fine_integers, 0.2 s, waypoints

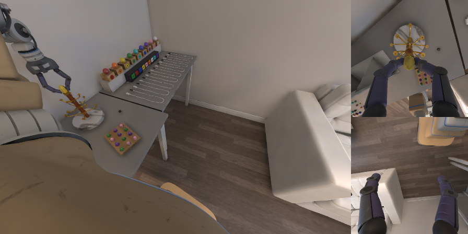R 340 -374 302, 0 0 -100, 0 100 0, 126, tips 0 -74 146, 0 74 147. L 195 752 236, 0 0 -100, 94 -34 0, 15, tips 0 15 145, 0 -16 146. Base. Head 32 50. Camera 88 43 586, 54 34 -77, 53 -85 0
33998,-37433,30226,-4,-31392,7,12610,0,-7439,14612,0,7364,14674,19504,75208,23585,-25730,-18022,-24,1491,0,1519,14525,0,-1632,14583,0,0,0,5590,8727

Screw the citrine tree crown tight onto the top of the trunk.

33979,-37445,30232,-4,-31401,-16,12610,0,-7436,14613,0,7360,14675,19418,75110,23577,-25415,-18458,7,25,0,-1367,12875,0,2557,11833,-1,-1,-3,5572,8732
